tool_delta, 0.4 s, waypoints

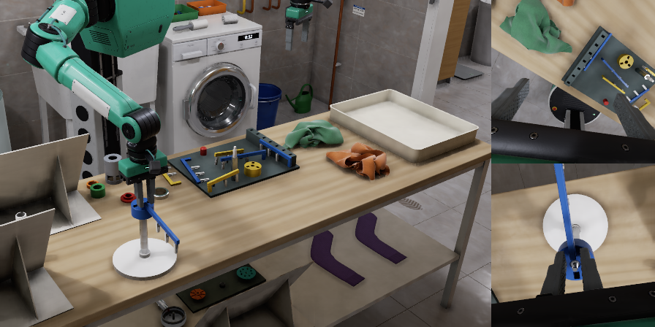R -217 815 1281, 1 100 1, -80 2 -60, 19. L 197 601 1960, 0 100 0, -50 0 -87, 110. Base. Camera 1017, 2 48 88, 100 -4 0

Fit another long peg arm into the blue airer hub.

R472453461500500490500 L500499500500500500500 B500500500
